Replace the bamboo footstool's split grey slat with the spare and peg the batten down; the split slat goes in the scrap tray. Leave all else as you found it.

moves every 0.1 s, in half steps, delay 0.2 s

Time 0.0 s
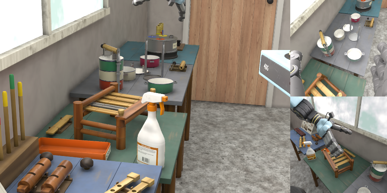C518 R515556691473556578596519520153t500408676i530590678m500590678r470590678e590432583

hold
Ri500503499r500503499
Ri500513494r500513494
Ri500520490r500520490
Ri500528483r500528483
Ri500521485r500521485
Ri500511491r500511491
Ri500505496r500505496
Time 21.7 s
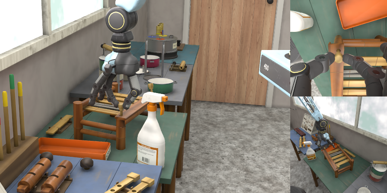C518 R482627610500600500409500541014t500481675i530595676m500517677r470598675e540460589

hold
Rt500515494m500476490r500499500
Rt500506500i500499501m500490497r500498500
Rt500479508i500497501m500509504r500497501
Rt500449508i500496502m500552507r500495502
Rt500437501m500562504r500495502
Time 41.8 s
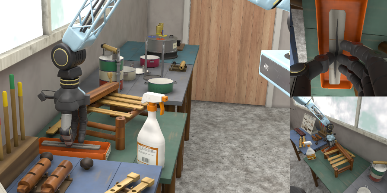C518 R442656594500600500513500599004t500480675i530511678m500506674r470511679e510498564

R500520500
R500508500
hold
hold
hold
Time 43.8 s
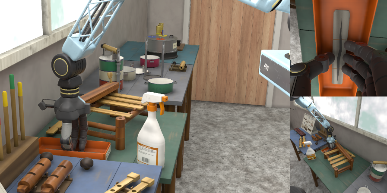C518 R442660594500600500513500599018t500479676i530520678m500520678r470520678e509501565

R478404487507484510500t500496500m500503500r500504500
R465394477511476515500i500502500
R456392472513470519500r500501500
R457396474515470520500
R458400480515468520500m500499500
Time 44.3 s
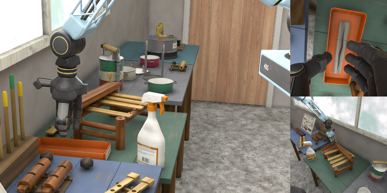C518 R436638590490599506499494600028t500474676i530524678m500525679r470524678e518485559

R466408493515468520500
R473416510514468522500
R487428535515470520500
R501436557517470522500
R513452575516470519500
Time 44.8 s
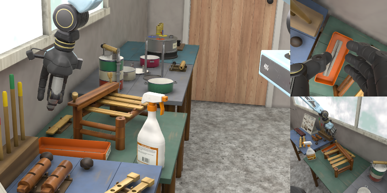C518 R427615591469594512475479594027t500473676i530524678m500524678r470525678e529470558

R521466588515472518500
R523480589511474515500e530468592
R518492579510480514500
R513498565509484511500
R510504559509484509500
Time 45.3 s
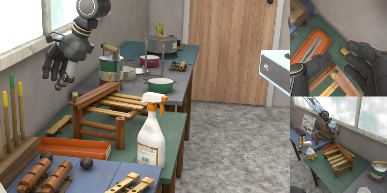C518 R431607611453587514458463583027t500473676i530524678m500524679r470525678e537461577

R508506557507484507500
R505508559504484505500
R500514559500482500500
R497516557498482499500
R496518558500480497500
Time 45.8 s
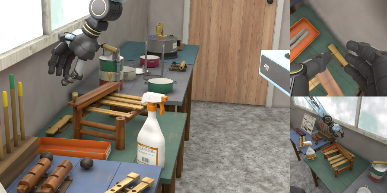C518 R432609625447584512449457575027t500473676i530524678m500524679r470525678e540461600

R494524567500478497500e511536603
R487534577498474496500e505550607
R483548583498470496500
R479560585499466494500
R477572577500464493500
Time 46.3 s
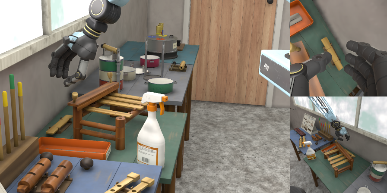C518 R430616643448585501434459563027t500473676i530524678m500524679r470525678e542472624

R479578561501464491500
R482580539506468485500
R483578520513476478500e436570479
R483578503520482472500
R486580492522484469500
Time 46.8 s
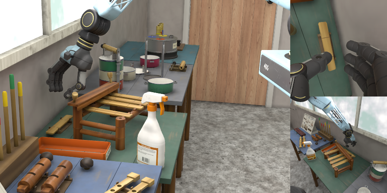C518 R425635656460591491415466540027t500473676i530524678m500524679r470525678e534493638

R488576486522486472500
R491570481520488475500
R493552483515492482500
R497526490510496490500
hold
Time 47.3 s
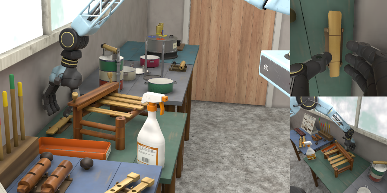C518 R423653654482598502405481525027t500473676i530524678m500524679r470525678e516508621

R500498500
hold
hold
hold
R500500500
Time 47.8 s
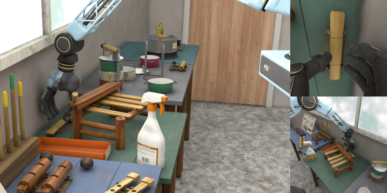C518 R423654653483598504405482524027t500473676i530524678m500524679r470525678e515509619

R501506498
R503510500
R506512499
R506512499
R504512498
R503512500
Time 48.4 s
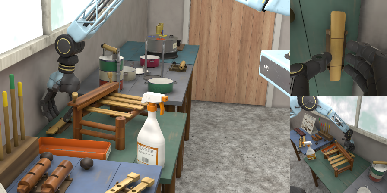C518 R423656653483598504405482524027t500473676i530524678m500524679r470525678e514510619

R503512500
R503510500
R500510500
R500508500
R500508500
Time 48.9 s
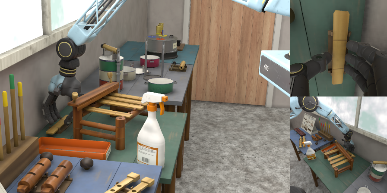C518 R424659653483598504405482524027t500473676i530524678m500524679r470525678e514512619

R500506500
R500508500
R500508500
hold
R501498498m500500499
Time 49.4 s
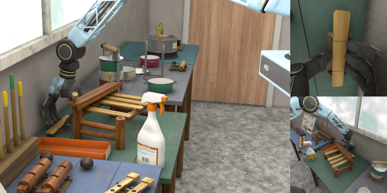C518 R424661653483598504405482524028t500473676i530524678m500524678r470525678e514513620

hold
hold
hold
hold
hold
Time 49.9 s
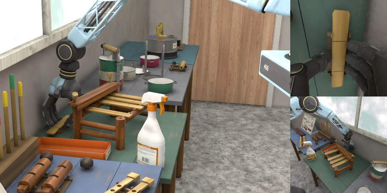C518 R424660653483598504405482524028t500473676i530524678m500524678r470525678e514513619

R506498499499500494500
R508496499496500488500
R512494496495500482500
R515494496495500482500
hold
R506500499499500494500
hold
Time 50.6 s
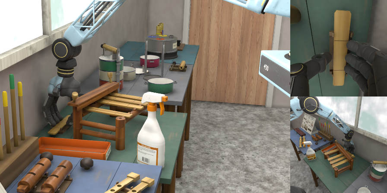C518 R427659652494600502403493524028t500473676i530525678m500524678r470525678e512515618

Rt500502500i500498500r500497500
Rt500505500i500495500m500496501r500494500
Rt500505500
Rt500505500i500495500m500496500r500494500
Rt500505500i500495500m500494500r500494500
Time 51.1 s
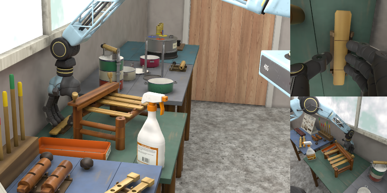C518 R427659652495600502403495524024t500476676i530522678m500523678r470522678e512515618

Rt500505500i500494500m500494500r500494500
Rt500500499i500494500r500493500
Rt500499500i500494500m500494500r500493499
Ri500499499m500499499r500492499
Ri500498499m500498499r500497499
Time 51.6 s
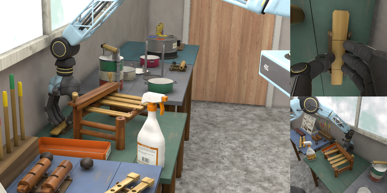C518 R427659652495600502403494524013t500480676i530516679m500516679r470516679e512515618

Rt500508497i500495498m500495498r500495497
Rt500516494i500491497m500491497r500491496
Rt500521491i500488496m500488496r500487495
hold
Rr500488495
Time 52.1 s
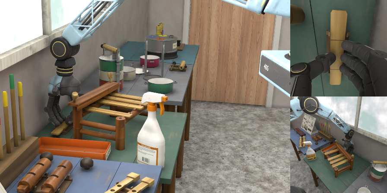C518 R427659652495600502403495524009t500482675i530514678m500514678r470513678e512515618

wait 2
R503488500501500506500
R502468501503500510500
R495444507505500518500
R488432514503502524500
R489428519504504530500
R496422519504506532500
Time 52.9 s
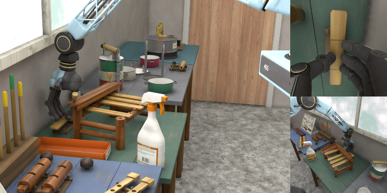C518 R426650653484599504404483524008t500482675i530514678m500513678r470513678e517504619

R505414511499516529500
R515408506492528521500
R524408500488532516500
R535416493488532514500
R542428488488532514500
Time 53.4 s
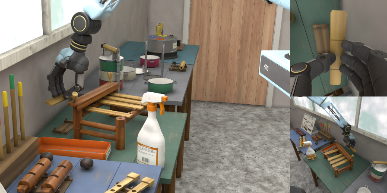C518 R427629656464593506416464540008t500482675i530514678m500513678r470513678e530484621

R546442486489534512500
R548456485488534506500
R547464482487536501500
R551474480485536497500
R554478475486536495500
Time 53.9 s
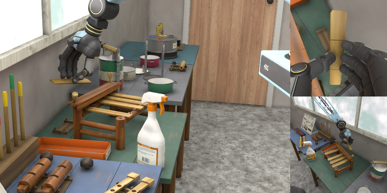C518 R438615653458590509435463566008t500482675i530514678m500513678r470513678e540468616

R560484474485536494500
R564486472486536492500
R570492471486536492500
R575496467487536494500
R581500464486536495500
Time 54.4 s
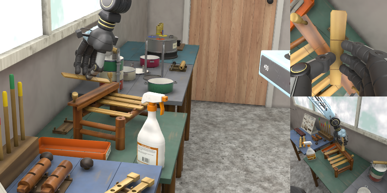C518 R454611646465593509458476587008t500482675i530514678m500513678r470513678e545459605

R583504463485536494500
R579506468485536494500
R570510471485536494500
R559514475486536492500
R549516479486536492500
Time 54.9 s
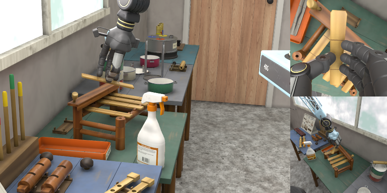C518 R473612638471595507487489598008t500482675i530514678m500513678r470513678e552452598

R537518482488534489500
R529520486492534484500
R516520492495532479500
R509522491495530477500
R508530496496530475500
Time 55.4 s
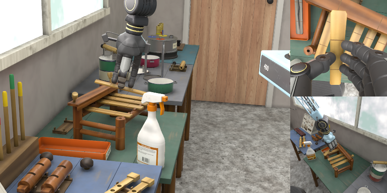C518 R483617634483598505516497599008t500482675i530514678m500513678r470513678e547454589

R508540496497530476500
R505546496499526477500
R500550497498522482500
R488552506499514487500
R478552511
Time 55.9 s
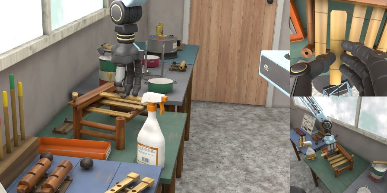C518 R485626633504600504539495592008t500482675i530514678m500513678r470513678e531467578

R472538512
R472520512
R481506509
R492502504
hold
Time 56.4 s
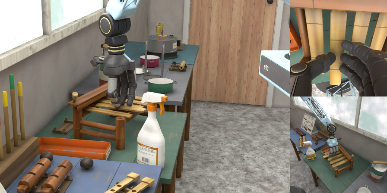C518 R479634635507600504541494591008t500482675i530514678m500513678r470513678e524476579

hold
hold
R492500504499500502500
R483500510
R479500512
R480500508
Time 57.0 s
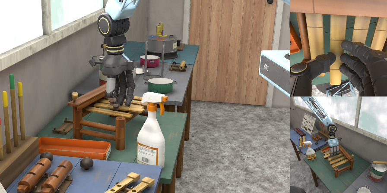C518 R477635636506600503541495591008t500482675i530514678m500513678r470513678e523476580

R481498506
R484502508500500503500
R491506506501500506500
R499508502503500507500
R501504498504500505500
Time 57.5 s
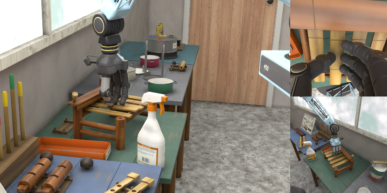C518 R473635638504600503541495591008t500482675i530514678m500513678r470513678e522478582

hold
R500500500
hold
hold
Rt500516493i500491496m500491496r500490496
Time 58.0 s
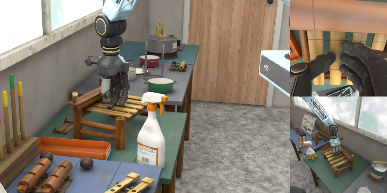C518 R473636638502600505541495591008t500482675i530514678m500513678r470513678e522478581

Rt500508497i500498498m500498498r500498498
Rt500497500i500506499m500506499r500506499
Rt500494501i500508500m500509500r500509500
Rt500492501i500509500m500509500r500509500
Ri500505501m500505501r500505501
hold
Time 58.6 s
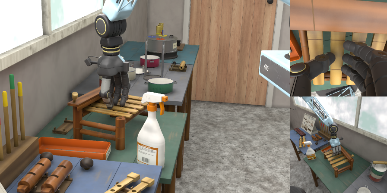C518 R473636638502600505541495591020t500478675i530521678m500521678r470521678e523478581

Rt500499500
Rm500499500
Rt500501500
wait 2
R500478500
R500460500500498500500t500498500i500501500m500502500r500501500
R500452503500488500500t500495500i500505500m500505500r500505500
R502460504498476499500t500494500m500506500
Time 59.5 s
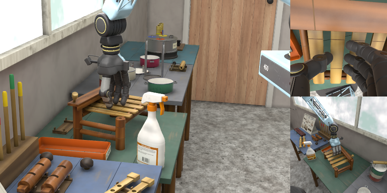C518 R473632638502600505541495591024t500475676i530523678m500522678r470523679e524475581

R501466506498466499500m500504500
R501468506498462499500
R498474506500462497500
R493480507500462497500
R490486507498462499500
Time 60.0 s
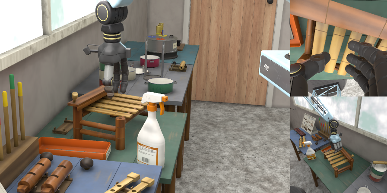C518 R473623639502600505515495599035t500470676i530528678m500528678r470528679e530469583

R489490509497462500500
R485492514497462500500
R481494513498462499500
R477498515498462499500
R474502516498462499500
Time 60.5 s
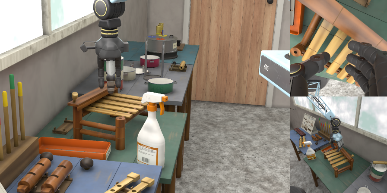C518 R470621642501600504481496598035t500470676i530528678m500528678r470528679e532468590

R472504519497462500500
R473504518497462500500
R474504516497464500500
R476502517499464502500
R477502515499462502500
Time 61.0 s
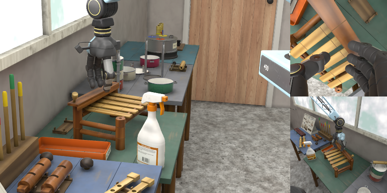C518 R463621646500600502450498587035t500470676i530528678m500528678r470528679e530471597

R480500515499462502500
R484500513498462499500
R486500510498462499500
R490500507497462500500
R488498506497462500500
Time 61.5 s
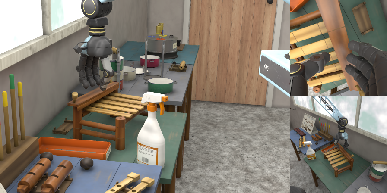C518 R458622650500600501425499566035t500470676i530528678m500528678r470528679e530474604

R490498507497462500500
R490500507498464499500
R494500505500478500500
hold
hold
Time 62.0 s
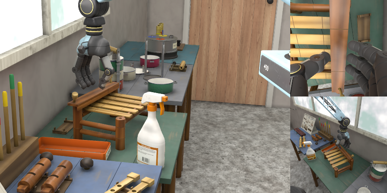C518 R456622651500600500409500541035t500470676i530528678m500528678r470528679e531475610

hold
hold
R502510501
R502520501
R500526503
R499522502
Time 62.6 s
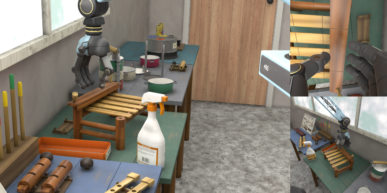C518 R456623651500600500409500541035t500470676i530528678m500528678r470528679e531476610

R500512500
hold
hold
Rt500502500i500497500m500498500r500497500
Rt500505500i500494500m500494500r500494500
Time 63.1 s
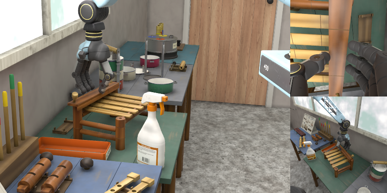C518 R456626651500600500409500541035t500470676i530528678m500528678r470528679e530478611

Rt500508500i500491500m500491500r500490500
Rt500511500i500494500m500489500r500494500
Rt500507500i500494499m500494500r500493499
Rt500505500i500494500m500495500
Rt500505498i500497499m500497499
